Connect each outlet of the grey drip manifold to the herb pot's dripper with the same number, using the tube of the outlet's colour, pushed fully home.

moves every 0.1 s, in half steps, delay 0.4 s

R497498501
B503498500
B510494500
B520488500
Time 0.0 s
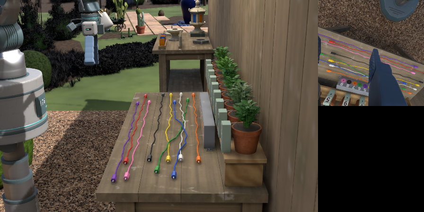C519 R436585618500600501499499600090e366474662

B530482500
B538476500
R500498500 B545472500
B550469500
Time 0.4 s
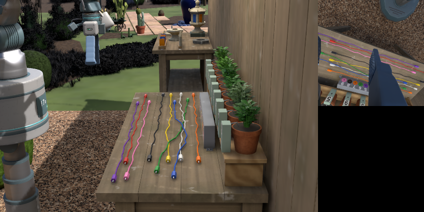C519 R438585616500600501499499600090e368474660

B554467500
B556466500
B556466500
B553467500
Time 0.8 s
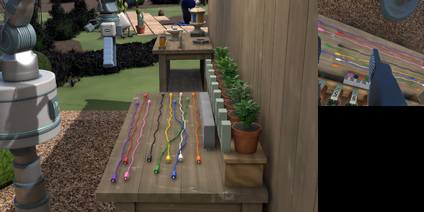C519 R459586604500600501499499600090e389474647

B549470500
B544473500
B537477500
B528483500
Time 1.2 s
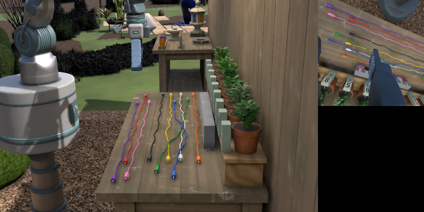C519 R484586589499600501499499600090e413474633

B518489500
B509495500
hold
hold
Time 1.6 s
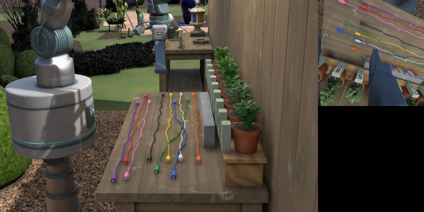C519 R500586579499600501499499600090e429474623

hold
hold
hold
hold
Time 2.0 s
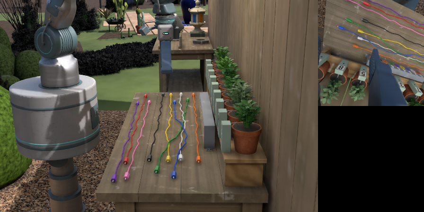C519 R502585578500600501499499600090e431474622

hold
R499500496500508500460
R501502485503518499460
R502506475504526499460
R502508469504532499500
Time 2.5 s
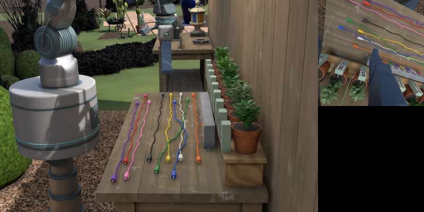C519 R502585578499600501499499600090e432474622

R506510462504540499460
R508512456505548497472
R508514450506552496500
R507514446506556496500
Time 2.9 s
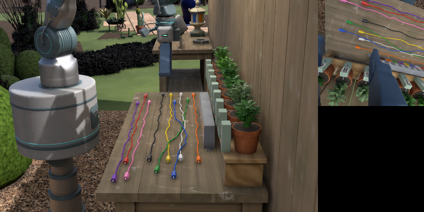C519 R502586575500600503511497599076e433475619

R509514446504558495500
R509514446504558493500
R509514446504556493500
R510514444502556492500
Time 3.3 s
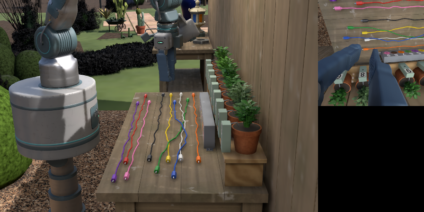C519 R505590563503600507549492587022e438480610

R510516444502556492500
R509514446501556492500
R509512448501554492500
R507512454501548492500
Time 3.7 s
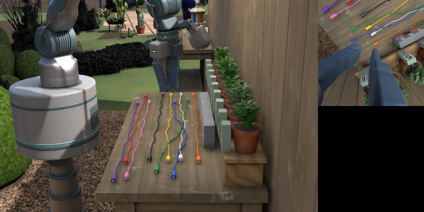C519 R507593552510599509578487562022e439484604

R507508460500540494500
R504506468497534495500
R502504475497526495500
R501502484499518497500
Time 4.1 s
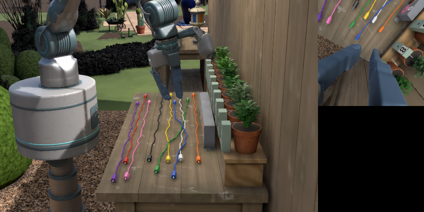C519 R510598539518598505596481519022e440489596

R501500492
R500498500498502499500
hold
R497496503
